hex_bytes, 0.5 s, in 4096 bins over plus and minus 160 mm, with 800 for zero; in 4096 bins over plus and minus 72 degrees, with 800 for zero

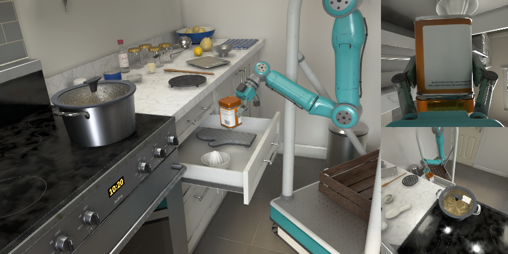R 134 566 1429, -65 61 -46, 58 0 -81, 73. Camera 1385, -3 40 92, 100 8 0

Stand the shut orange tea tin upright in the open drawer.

C06874B2A8017C37FF56D
